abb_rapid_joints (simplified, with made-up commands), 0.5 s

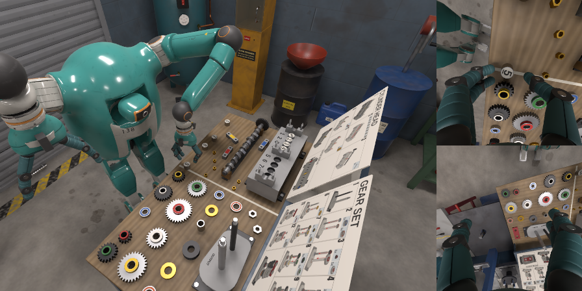R joints 125 85 -84 96 -62 107 131, 418 -319 1205, 0 0 -100, 0 100 0, 126, tips 0 -75 146, 12 74 147, -12 74 147. L joints 117 46 -114 125 -89 53 117, 334 87 878, 0 0 -100, 94 35 0, 49, tips 0 34 146, 12 -32 147, -12 -33 147. Torso joints 471. Base. Camera 901 -342 1629, -49 53 -70, 73 69 1
T_ROB_R: MoveAbsJ [125.3,85.1,-83.7,95.8,-62.1,107.1,130.6], v10, fine, tool0;
T_ROB_R: g_MoveTo 126.1;
T_ROB_R: Set_thumb [0.0,-74.9,145.6];
T_ROB_R: Set_index [11.5,73.6,146.7];
T_ROB_R: Set_middle [-11.5,73.6,146.7];
T_ROB_L: MoveAbsJ [117.2,46.1,-113.8,125.1,-88.9,52.6,117.2], v10, fine, tool0;
T_ROB_L: g_MoveTo 48.9;
T_ROB_L: Set_thumb [0.0,33.6,145.6];
T_ROB_L: Set_index [11.5,-32.3,146.7];
T_ROB_L: Set_middle [-11.5,-32.6,146.7];
Set_torso [471.3];
Set_base [0.0,0.0,0.0];

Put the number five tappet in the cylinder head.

T_ROB_L: MoveAbsJ [114.6,42.8,-114.6,123.1,-92.3,51.9,119.8], v50, fine, tool0;
T_ROB_L: g_MoveTo 34.1;
T_ROB_L: Set_thumb [0.0,25.3,145.7];
T_ROB_L: Set_index [11.5,-24.2,146.7];
T_ROB_L: Set_middle [-11.5,-24.5,146.8];
Set_base [-0.1,0.1,0.0];
